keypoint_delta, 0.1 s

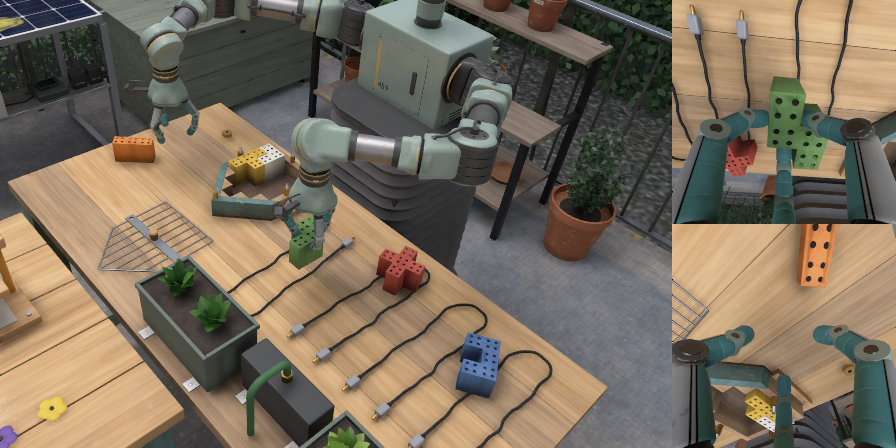R -343 930 1360, 1 100 0, 42 0 91, 71, tips 0 -43 146, 37 22 147, -38 22 147. L 19 895 957, 0 100 -1, -98 0 20, 37, tips 0 26 147, 21 -13 146, -25 -14 147. Base. Camera 1053, 5 67 74, 100 -8 0

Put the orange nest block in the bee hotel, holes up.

R450497511462499525538499476t500501500i501500500m500500500 L452499578513499498484500504t500490496i491506496m510508496 B500500500
